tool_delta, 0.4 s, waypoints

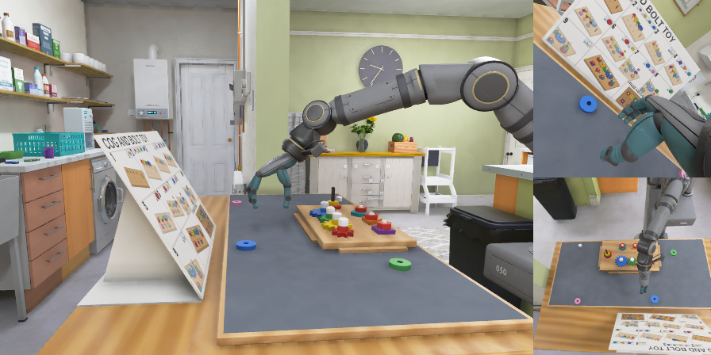R 10 171 777, 0 100 0, -100 0 4, 54, tips 13 6 105, 18 72 106, 3 73 105. Base. Camera 265, 0 14 99, 100 -1 0

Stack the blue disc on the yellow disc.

R565549534500500506501t500500500i500500500m500500500 B500500500
